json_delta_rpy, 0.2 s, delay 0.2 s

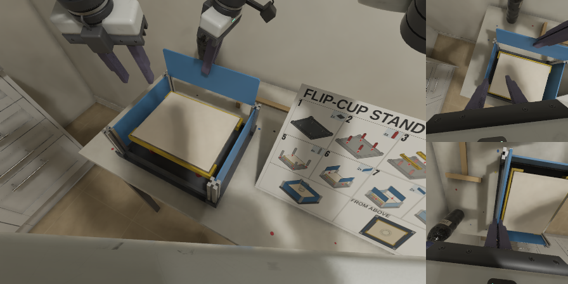R 613 45 1004, 13 27 -96, -90 43 0, 3. L 506 201 1049, 29 0 -96, 0 -100 0, 50. Base. Head 3 56. Camera 141 4 1332, 56 3 -83, 5 -100 0

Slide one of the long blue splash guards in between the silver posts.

{"right": {"position": {"x": -0.8, "y": 0.0, "z": -4.9}, "grip": 0.00}}
